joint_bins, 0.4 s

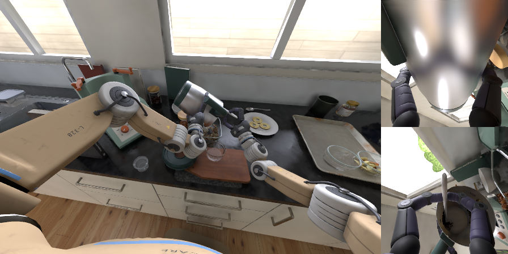R joints 53 7 -90 43 43 8 -77, 653 -35 177, 81 54 22, -14 55 -82, 3, tips 0 -9 127, 0 10 132. L joints 90 3 -135 86 16 -95 86, 604 117 219, 98 17 8, -3 56 -83, 126, tips 0 79 143, 0 -72 147. Torso joints 586. Base. Head 14 43. Camera 100 21 560, 70 18 -69, 25 -97 0

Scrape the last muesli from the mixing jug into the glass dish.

146 153 101 179 112 89 92 0 128 128 128 128 128 128 128 128 128 128 128 128 128 242 128 128 128 128 128 128 128 128 128 128 128 128
